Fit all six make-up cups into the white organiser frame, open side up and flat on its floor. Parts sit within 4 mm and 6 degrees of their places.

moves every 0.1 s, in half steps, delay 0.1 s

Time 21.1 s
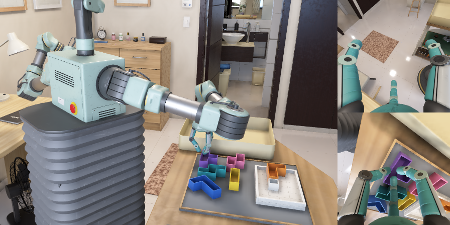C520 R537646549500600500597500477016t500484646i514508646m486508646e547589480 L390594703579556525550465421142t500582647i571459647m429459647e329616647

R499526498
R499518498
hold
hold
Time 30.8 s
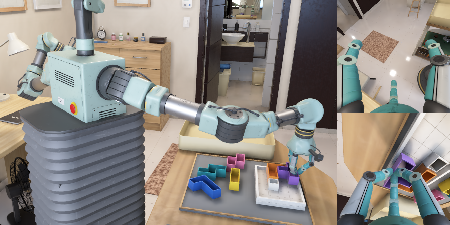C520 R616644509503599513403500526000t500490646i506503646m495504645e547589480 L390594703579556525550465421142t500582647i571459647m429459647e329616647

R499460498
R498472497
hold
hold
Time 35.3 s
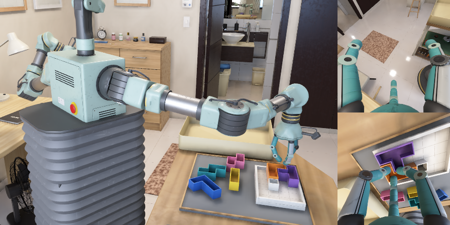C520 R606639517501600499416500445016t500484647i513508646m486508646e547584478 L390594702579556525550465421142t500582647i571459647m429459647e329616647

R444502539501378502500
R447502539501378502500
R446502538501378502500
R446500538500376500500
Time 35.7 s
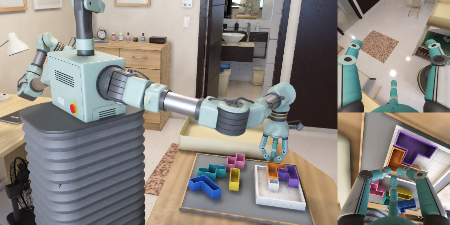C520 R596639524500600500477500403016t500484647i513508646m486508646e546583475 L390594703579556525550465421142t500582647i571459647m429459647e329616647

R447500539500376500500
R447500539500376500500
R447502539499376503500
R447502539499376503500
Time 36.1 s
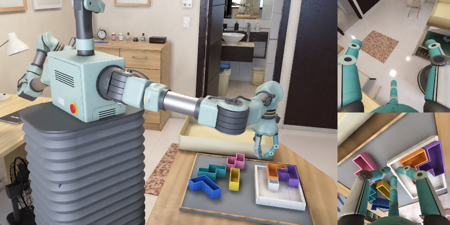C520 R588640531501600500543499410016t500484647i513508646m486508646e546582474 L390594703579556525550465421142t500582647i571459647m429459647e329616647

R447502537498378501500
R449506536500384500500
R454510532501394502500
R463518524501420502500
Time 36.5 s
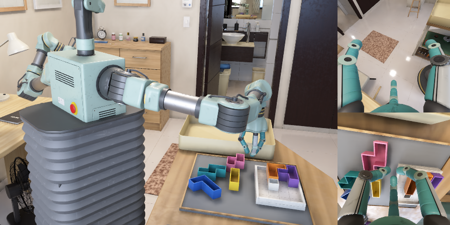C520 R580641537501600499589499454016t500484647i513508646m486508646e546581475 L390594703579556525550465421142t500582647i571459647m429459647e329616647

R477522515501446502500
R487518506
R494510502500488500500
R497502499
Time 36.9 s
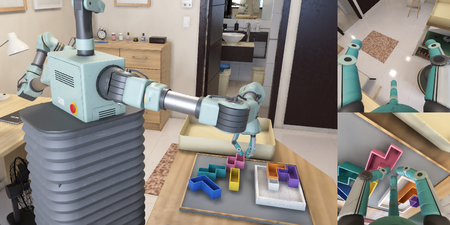C520 R577644539500600499597500476016t500484647i513508646m486508646e546582476 L390594703579556525550465421142t500582647i571459647m429459647e329616647

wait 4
R501498497
hold
R501498497
hold
hold
R501506497
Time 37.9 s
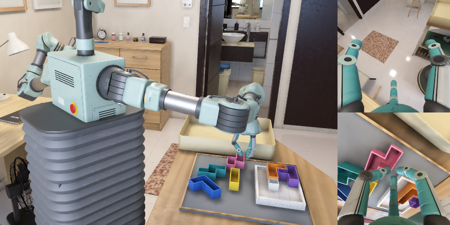C520 R578644539500600499597500477016t500484647i513508646m486508646e546582476 L390594703579556525550465421142t500582647i571459647m429459647e329616647

R502516499
R502528499
R502532499503500501500
R499532498
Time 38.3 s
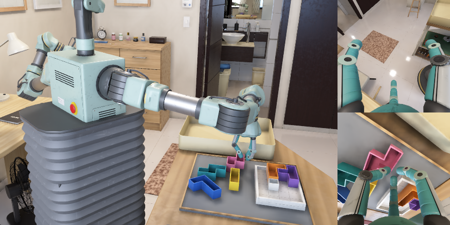C520 R578648539500600499597500477016t500484647i513508646m486508646e546583476 L390594703579556525550465421142t500582647i571459647m429459647e329616647

R499526498
R499516498
hold
hold
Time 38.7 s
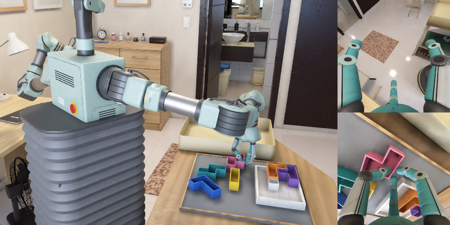C520 R578651539500600500597500477016t500484647i513508646m486508646e546585476 L390594703579556525550465421142t500582647i571459647m429459647e329616647

hold
Rt500505500i497498500m503498500
Rm504498500
Rt500505500i497498500m504498500
R499498498t500506500i496498500m504498500
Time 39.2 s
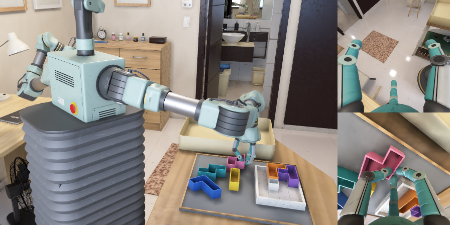C520 R578652539500600500597500477009t500488647i511506646m489506646e546585476 L390594703579556525550465421142t500582647i571459647m429459647e329616647

Rt500506500i496498500m504498500
Rt500500499i500499500m504497500
Rt500506496i494495496m506495496
Rt500512493i487491491m513491491
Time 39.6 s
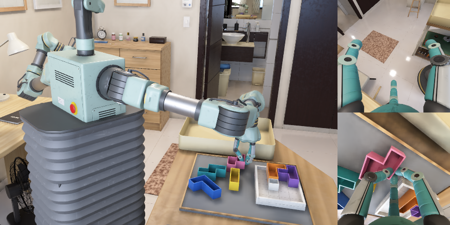C520 R578651539500600500597500477004t500489647i509506646m492505647e546585476 L390594703579556525550465421142t500582647i571459647m429459647e329616647

R499496498t500517490i482489487m516489487
R499484498i485490490
R499466498t500516491m514489489
R499438498t500515492
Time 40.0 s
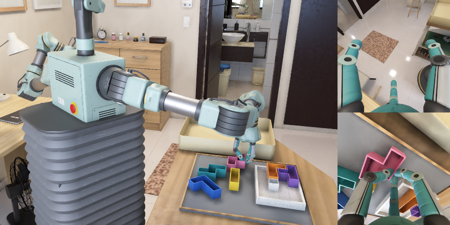C520 R578650539500600500597500477000t500491646i506505645m494505645e546584476 L390594703579556525550465421142t500582647i571459647m429459647e329616647

R500416493500504500500
R508412468500522500500
R516424440500542500500t500516491i487489490
R526452409502562499500
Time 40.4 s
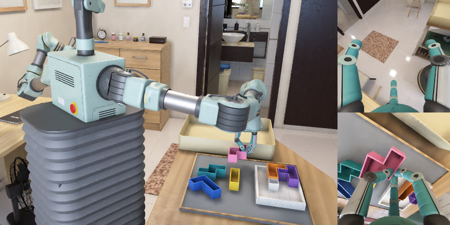C520 R579639537500600500596500472000t500491646i506505645m494505645e546581475 L390594703579556525550465421142t500582647i571459647m429459647e329616647

R530474389503574501500
R536490379503582501500m513488490
R536496376503584501500
R536498376503586501500i488488491
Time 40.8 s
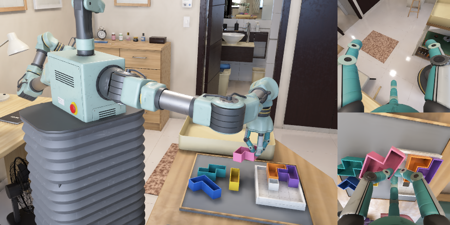C520 R584635518500600502574501432000t500491646i506505645m494505645e539577463 L390594702579556525550465421142t500582647i571459647m429459647e329616647

R536498379503586501500
R536498379503586501500
R536498379503584501500i485490489m515490488
R536498376504584502500
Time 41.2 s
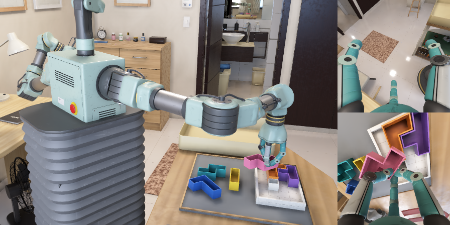C520 R590635499501600503535503406000t500491646i506505645m494505645e533575455 L390594702579556525550465421142t500582647i571459647m429459647e329616647

R534498377504584502500
R533504385504578502500
R530512399503570501500
R521524429501550502500
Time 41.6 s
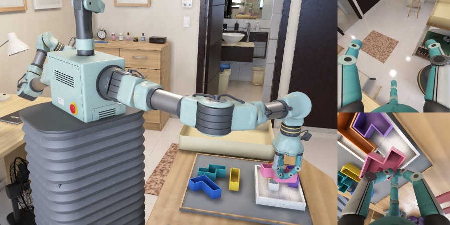C520 R596636480501600505491505400000t500491646i506505645m494505645e530573451 L390594702579556525550465421142t500582647i571459647m429459647e329616647

R510532457
R502526482500512500500
hold
hold
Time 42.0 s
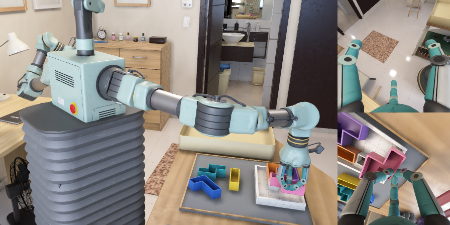C520 R597640475501600505479505402000t500491646i506505645m494505645e529574451 L391594702579556525550465421142t500582647i571459647m429459647e329616647

hold
hold
hold
hold
R498498501
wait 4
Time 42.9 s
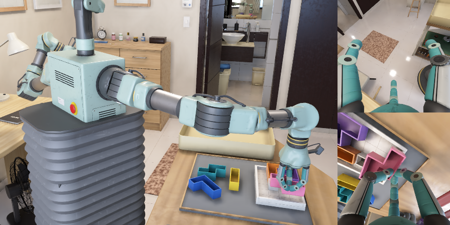C520 R597640475502600505479505402000t500491646i506505645m494505645e529574451 L390594702579556525550465421142t500582647i571459647m429459647e329616647

R498500501501500497500
R497502502
R497508502501498497500
R498510501
R498512501
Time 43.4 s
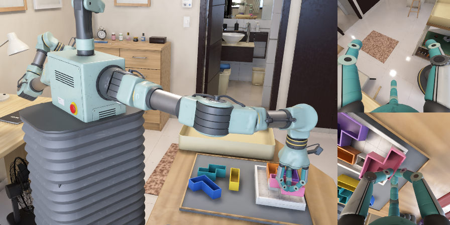C520 R597642475503600505479506402000t500491646i506505645m494505645e529573451 L390594702579556525550465421142t500582647i571459647m429459647e329616647

R498512501
R497512502502502499500
R497512502
R497512502
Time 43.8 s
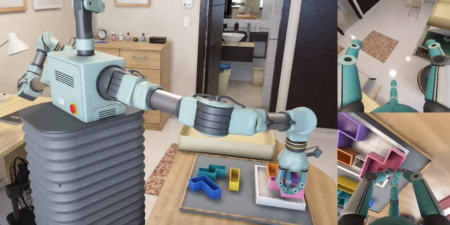C520 R597644476503600506479506402000t500491646i506505645m494505645e529574451 L390594702579556525550465421142t500582647i571459647m429459647e329616647

R497512499
R497514499
R499514498
R499514498
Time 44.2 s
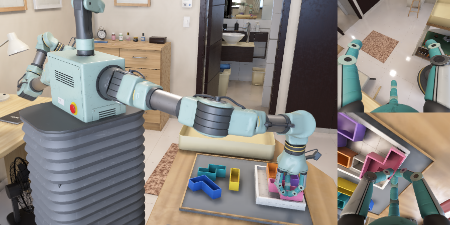C520 R597647476503600506479506403000t500492646i506505645m494505645e529574451 L390594702579556525550465421142t500582647i571459647m429459647e329616647

R499512498500502500500
R499512498
R499508498
hold
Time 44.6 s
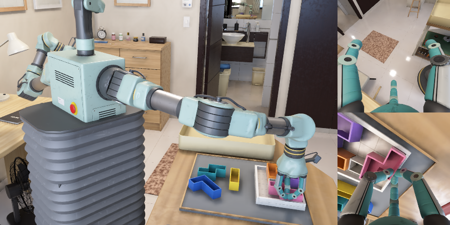C520 R597649476503600506478506403000t500492646i506505645m494505645e530575451 L390594702579556525550465421142t500582647i571459647m429459647e329616647

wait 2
R499498498t500513492i487491490m513490490
Rt500506496i494495495m506495495
R499496498t500497499i504500500m496500500
R499492498t500493501i508503502m492503502
R497480499497500499500t500493501i509503502m491503502
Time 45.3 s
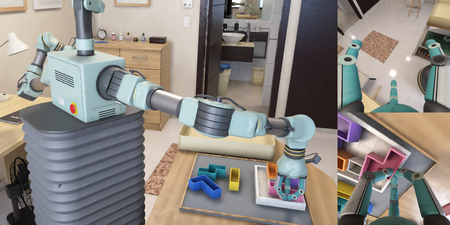C520 R597649476503600506478506403006t500488646i509506645m491506645e530575452 L390594702579556525550465421142t500582647i571459647m429459647e329616647

R497464502494502502500t500495501i507503502
R486444507491506504500t500498500i503501501m497501501
R468432514490514507500i500500501m500501500
R434444527492528505500t500501500i499500500m501500500
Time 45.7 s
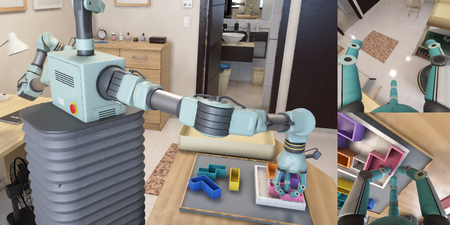C520 R596642476502600502475502403018t500483647i515508647m485508647e529574451 L390594702579556525550465421142t500582647i571459647m429459647e329616647

R398468538495542503500
R371490548497552502500
R359502554500558500500
R355504556501560502500e443478456
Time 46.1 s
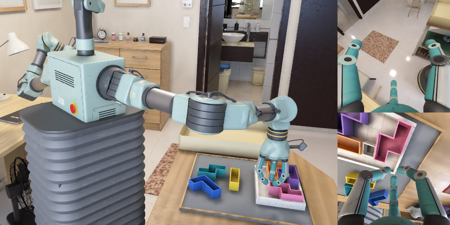C520 R579639483501600499452499412016t500484647i514508647m486508647e521569444 L390594702579556525550465421142t500582647i571459647m429459647e329616647

R356506558501562502500e449488462
R358504557501562502500
R360506556501560502500
R365508552501558502500
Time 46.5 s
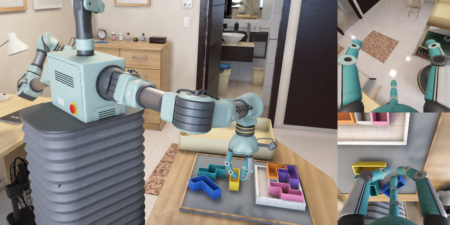C520 R556640493501600499426500432016t500484647i514508647m486508647e514567439 L390594703579556525550465421142t500582647i571459647m429459647e329616647

R378514547503552501500
R408518534503540501500
R440522522501526502500
R469518511501514502500
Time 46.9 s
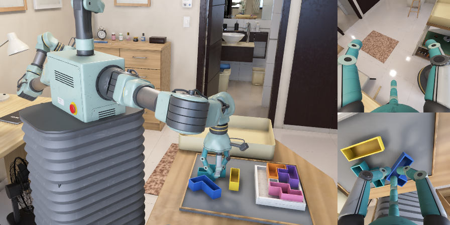C520 R540642499500600500412500452016t500484647i514508647m486508647e511567437 L390594703579556525550465421142t500582647i571459647m429459647e329616647

hold
R496504501500502500500
R499500498
hold
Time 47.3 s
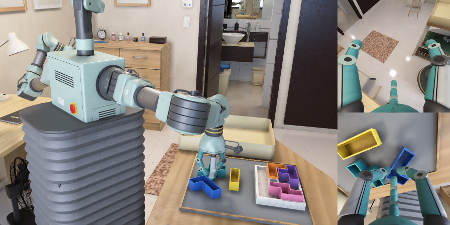C520 R538644500500600500411500455016t500484647i514508647m486508647e512567438 L390594703579556525550465421142t500582647i571459647m429459647e329616647

hold
hold
hold
R501498497
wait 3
R501508497
R501516497
R501528497
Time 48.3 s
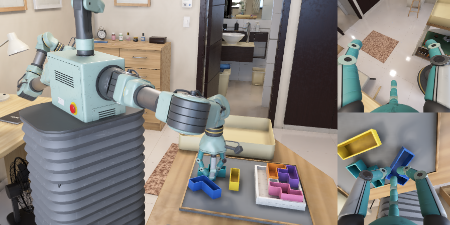C520 R539644500500600499411500454016t500484647i514508647m486508647e512567438 L390594703579556525550465421142t500582647i571459647m429459647e329616647

R499534496
R499534496
R498528497
R499518498
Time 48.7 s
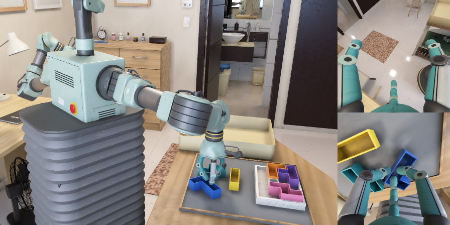C520 R539650499500600499411500454016t500484647i514508647m486508647e513568439 L390594703579556525550465421142t500582647i571459647m429459647e329616647

hold
hold
R499498498
hold
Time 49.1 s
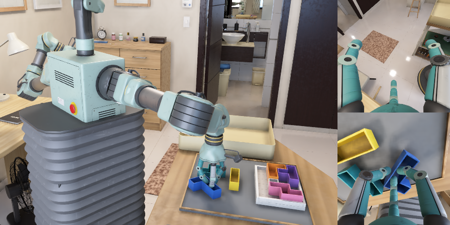C520 R539652499500600499411500454016t500484647i514508647m486508647e514568439 L390594703579556525550465421142t500582647i571459647m429459647e329616647

hold
Rt500505500i496497500m504497500
hold
Rt500506500i496497500m505497500
Rt500506500i495497500m505497500
Rt500501500i495497500m503498500
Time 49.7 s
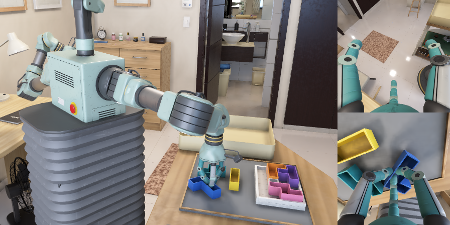C520 R539652499500600499411500454007t500489647i510506647m490506647e514568439 L390594703579556525550465421142t500582647i571459647m429459647e329616647

Ri494497499m500500499
Rt500505497i496497497m505497497
Rt500512494i491494493m512493493
Rt500518491i485490489m517489489
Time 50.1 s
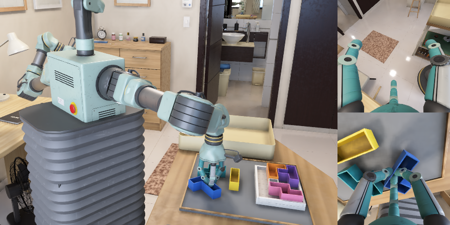C520 R539652499500600499411500454003t500490647i507505647m492505646e514568439 L390594703579556525550465421142t500582647i571459647m429459647e329616647

Rt500518491i483488488m517488488
R499490498t500517491
R499476498t500516491m516487488e491504494
R499452498i484487488
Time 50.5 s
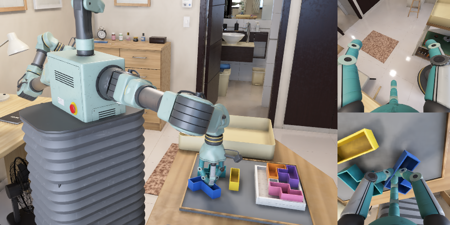C520 R539651499500600499411500454000t500492647i506505646m494505646e513568439 L390594703579556525550465421142t500582647i571459647m429459647e329616647

R499426498503498501500
R508414497501484502500
R523416495500460500500
R539436491500432500500
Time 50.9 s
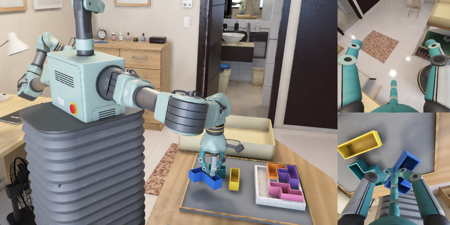C520 R540639499500600500414500448000t500492647i506505646m494505646e510566437 L390594702579556525550465421142t500582647i571459647m429459647e329616647

R553462489500408500500i485487488m515486489
R561482487500394500500
R565494486500386500500e520498513
R567498485500384500500e524504515
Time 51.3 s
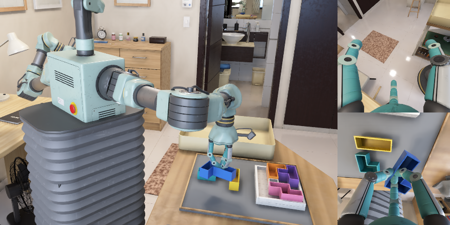C520 R549635497500600500452500412000t500492647i506505646m494505646e513564438 L390594703579556525550465421142t500582647i571459647m429459647e329616647

R565500486500382500500e523506514
R565498486500382500500e524504515
R565500486502382499500e525506517
R567500485502384499500
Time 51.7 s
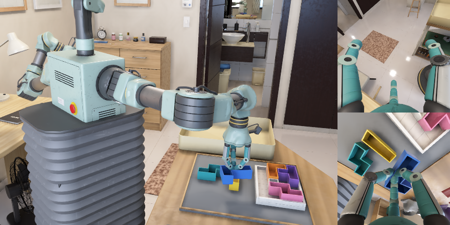C520 R559635495499600500513500401000t500492647i506505646m494505646e516565441 L390594703579556525550465421142t500582647i571459647m429459647e329616647

R567498485502384499500i485486488m514485488
R567498485499382498500
R565498486499382498500
R563500487499386498500
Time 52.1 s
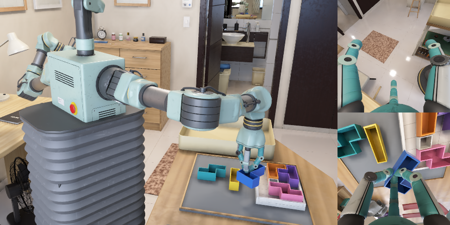C520 R570635493500600500570500428000t500491647i506504646m494504646e521567444 L390594702579556525550465421142t500582647i571459647m429459647e329616647

R559502488500394500500
R548510490502414499500
R532520494502440499500
R516524495501466497500
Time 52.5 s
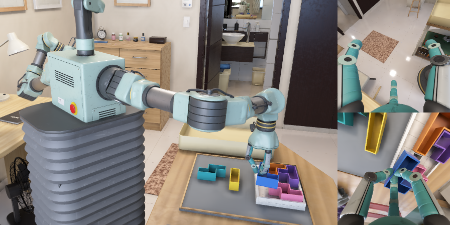C520 R578636492499600500595501468000t500491647i506504646m494504646e524569447 L390594703579556525550465421142t500582647i571459647m429459647e329616647

Rt500518490i486486489m513486489
hold
R497500499500500500500
hold
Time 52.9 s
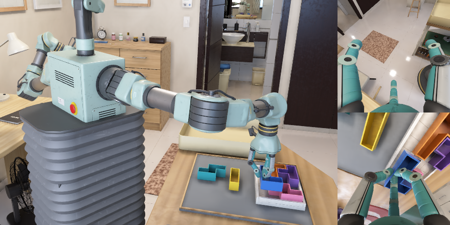C520 R580639491500600500597500478000t500491647i506504646m494504646e525569447 L390594702579556525550465421142t500582647i571459647m429459647e329616647

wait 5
R497496499
Ri487486489m512485490
hold
hold
hold
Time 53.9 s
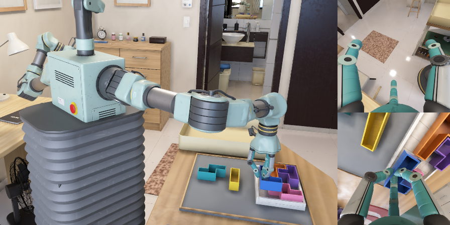C520 R579639491500600501597500477000t500491647i506504646m494504646e525569447 L390594702579556525550465421142t500582647i571459647m429459647e329616647

R498498501498500501500
R499502503498500504500
R499506503
R500510500
R499512498t500518489i488486489
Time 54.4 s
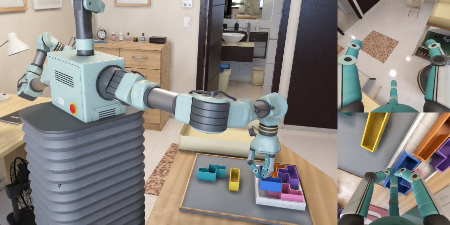C520 R580640492498600500597502477000t500491647i506504646m494504646e526570448 L390594703579556525550465421142t500582647i571459647m429459647e329616647

R497512499
R497512499
R497512499
R500514500t500519489i489486490m511485490
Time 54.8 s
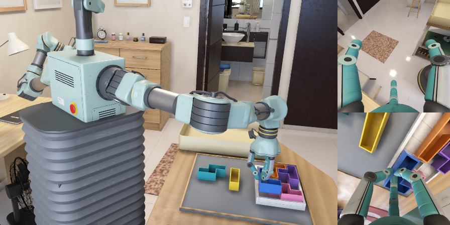C520 R579642492498600499597502477000t500491647i506504646m494504646e527571448 L390594702579556525550465421142t500582647i571459647m429459647e329616647

R502514499
R503512501
R502512499
R500512500
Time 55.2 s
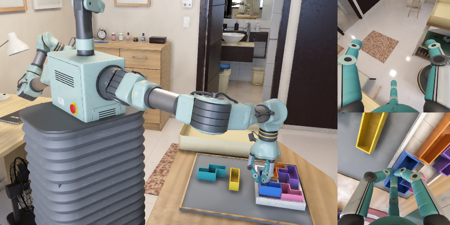C520 R580645492498600499597502477000t500491647i506504646m494504646e527571449 L390594702579556525550465421142t500582647i571459647m429459647e329616647

R499514498
R497514499
R496514498
R496512498
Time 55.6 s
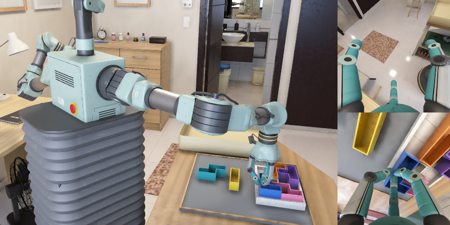C520 R580647492498600499597502477000t500491647i506504646m494504646e527572449 L390594702579556525550465421142t500582647i571459647m429459647e329616647

R496510498i490486490m510485490
Rt500517490i482490487m518490487
R497502499
hold
